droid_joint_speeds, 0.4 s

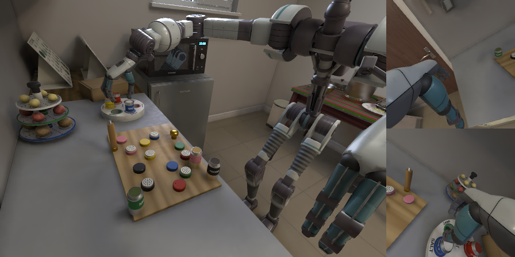R joints 107 74 -90 98 63 -51 40, 765 -500 949, 1 0 -100, 99 -10 1, 52, tips 21 22 153, 30 95 155, 5 94 154. L joints 82 60 -42 115 56 -86 42, 721 319 1079, 0 0 -100, -100 0 0, 119, tips 22 14 152, 30 -130 154, 6 -130 154. Torso joints 455. Base. Camera 1030 312 1311, -56 -63 -53, -78 61 10

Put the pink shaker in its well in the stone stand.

[-0.04, -0.11, 0.02, 0.37, -0.23, -0.17, 0.34, 0.56, 0.000, -0.003, 0.001, 0.000, 0.000, 0.000, 0.000, 0.000, 0.000, -0.01, 0.00, 0.00, 0.00, 0.00, 0.01, 0.00, 0.00, 0.000, 0.000, 0.000, 0.000, 0.000, 0.000, 0.000, 0.000, 0.000, 0.004, 0.000, 0.000, 0.000]
